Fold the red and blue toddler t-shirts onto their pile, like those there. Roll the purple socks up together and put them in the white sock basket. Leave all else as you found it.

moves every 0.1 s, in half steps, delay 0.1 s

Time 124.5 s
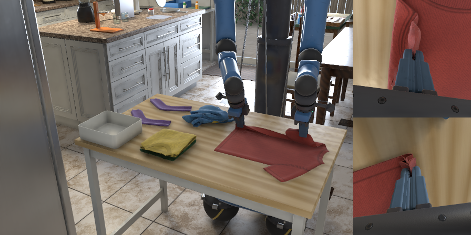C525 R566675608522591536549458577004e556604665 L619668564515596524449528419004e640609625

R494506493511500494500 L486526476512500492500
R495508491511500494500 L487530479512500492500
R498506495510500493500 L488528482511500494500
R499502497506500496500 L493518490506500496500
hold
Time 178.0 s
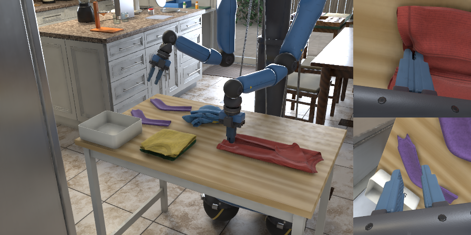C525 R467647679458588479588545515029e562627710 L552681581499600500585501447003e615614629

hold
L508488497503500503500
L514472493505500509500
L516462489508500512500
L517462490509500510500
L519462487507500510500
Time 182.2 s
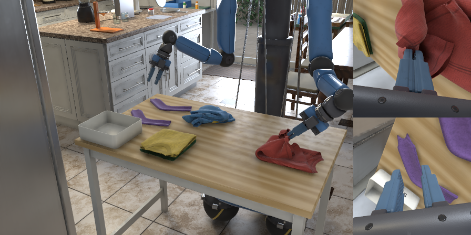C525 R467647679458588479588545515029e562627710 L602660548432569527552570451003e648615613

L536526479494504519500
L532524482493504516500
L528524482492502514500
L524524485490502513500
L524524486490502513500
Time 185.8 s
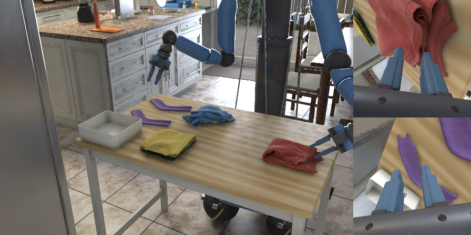C525 R467647679458588479588545515029e562627710 L620670537421559517539569439028e658606600

L516480489495492476500
L512480492496490474500
L511480494496490474500
L509480495496492474500
L507480494496492474500
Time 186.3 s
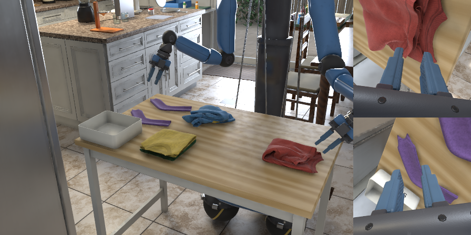C525 R467647679458588479588545515029e562627710 L624665534436576509558555440028e656612608

L506480496496492474500
L503480497495492476500
L501488498498496486500
L500496500500498496500
hold
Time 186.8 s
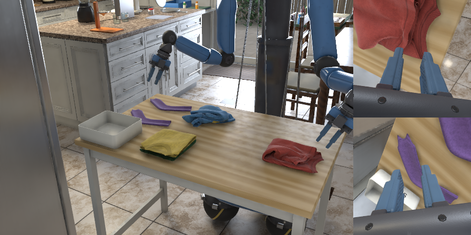C525 R467647679458588479588545515029e562627710 L625660533451587503571541443028e653614611

hold
L484500511495514496505
L467500520492526492507
R500500500 L461500524492530492500
L463500523492530492510
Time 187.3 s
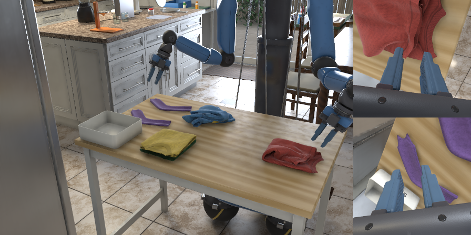C525 R467646678458588479588545515029e562627710 L621660536455589505565536433028e651615612

L464500521492530494500
L467502520492530492503
L469502521492530492500
L470502519492530492500
L470502517492530492500
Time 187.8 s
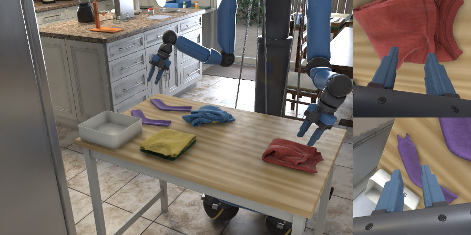C525 R467646678458588479588545515029e562627710 L611661542464593510545527415041e646616614

L470502517492530492505
L473502516492528492500
L476502515492528494503
L476504515492530494500
L478504514492530492503
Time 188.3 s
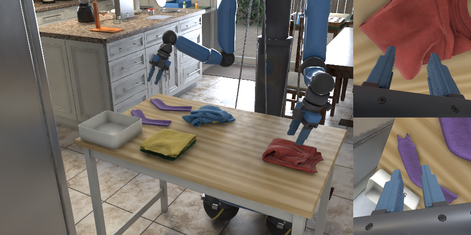C525 R467647678458588479588545515029e562627710 L603662547475596511518516403049e640616616

L479504513492530492500
L480504511492530492503
L483506510492530492500
L484506511491528491500
L487508510491528491500
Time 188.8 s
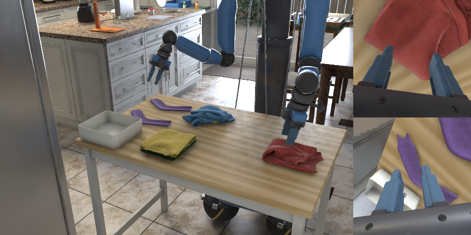C525 R467647678458588479588545515029e562627710 L599663550484598510493509401055e637616617

L488508508492530492505
L488508508492530492500
L490508507492530494503
L493508506492530494500
L496510505492528492503
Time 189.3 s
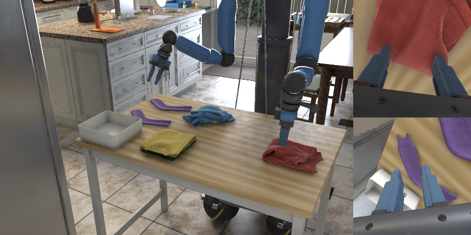C525 R467647678458588479588545515029e562627710 L595666552494600505466503406063e634616620

L497510503492528492500
L497512501492528492500
L500524500495518496500
L500538500
L500544500
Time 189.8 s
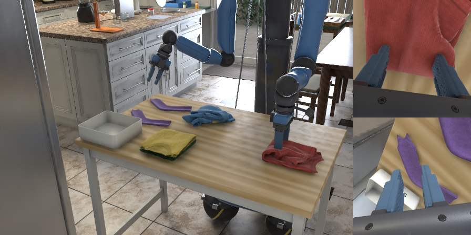C525 R467647678458588479588545515029e562627710 L595671552500600500446500416066e633617622

L500542500
L500532500
L500518500
L500510500
L501508503
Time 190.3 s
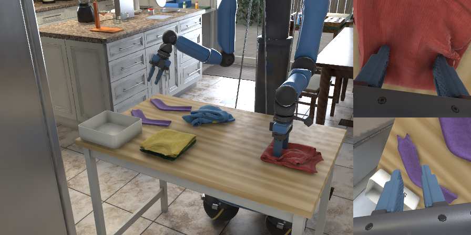C525 R467646678458588479588545515029e562627710 L595679552500600500446500416066e633617622

L501508503
hold
hold
hold
L495506506501490498500
L490504513501482498500
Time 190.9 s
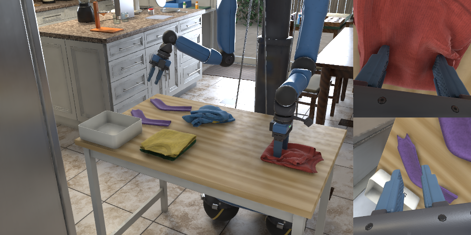C525 R467647679458588479588545515029e562627710 L595679552500600500447500415066e633617622

L488504517502478501500
L489504519502476501500
L487504518502476501500
L485504519503474499500
L485504519503472499500
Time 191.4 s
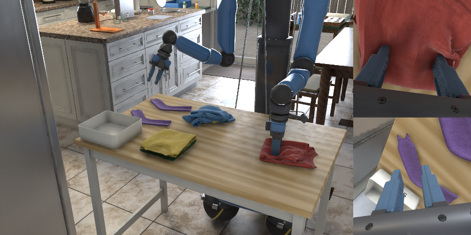C525 R467647678458588479588545515029e562627710 L591679556500600500467500406066e633618624

L486504518500472500500
L486504518500472500500
L485504519502472501500
L485504519502472501500
L485504519502472501500
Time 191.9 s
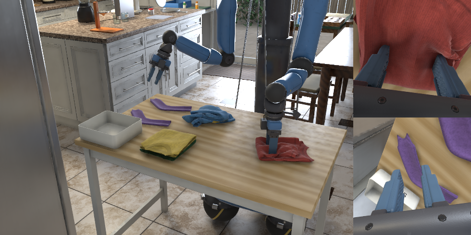C525 R467647678458588479588545515029e562627710 L587679560500600499493499400066e632619627

L486504518502472501500
L486504518503472499500
L485504519503472499500
L485504519500472500500
L487504520500472500500
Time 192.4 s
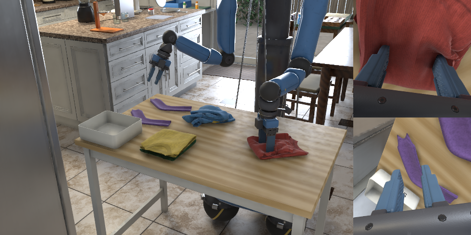C525 R467647678458588479588545515029e562627710 L583679564500600500518500402066e631619628

L487504518502472501500
L486504518502472501500
L486504518502472501500
L485504519502472501500
L485504519502472501500
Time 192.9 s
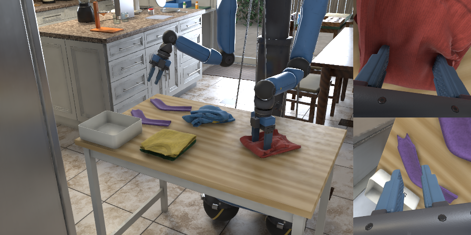C525 R467646678458588479588545515029e562627710 L579679569500600499543500410066e630620631

L485504519503472499500
L485504519503472499500
L486504518500472500500
L487504518500472500500
L487504520502470501500
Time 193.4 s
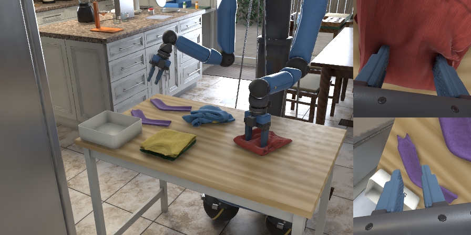C525 R467647678458588479588545515029e562627710 L575679574500600499567499426066e629620633

L485504519502470501500
L486504518502472501500
L486504518502472501500
L485504519502472501500
L487502518502474501500
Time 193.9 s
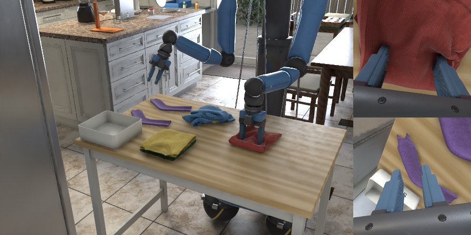C525 R467646678458588479588545515029e562627710 L571679577500600500583500444066e628620634

L492490512502484501500
L498474505
L499466502500498500500
L500466500
L500478500
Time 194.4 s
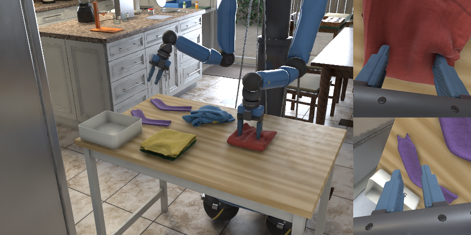C525 R467647678458588479588545515029e562627710 L570672579500600500588500452066e628620634

hold
hold
hold
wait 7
R516500474503494497500 L506496492500514500497
R533500447507486494503 L513494482500530500494
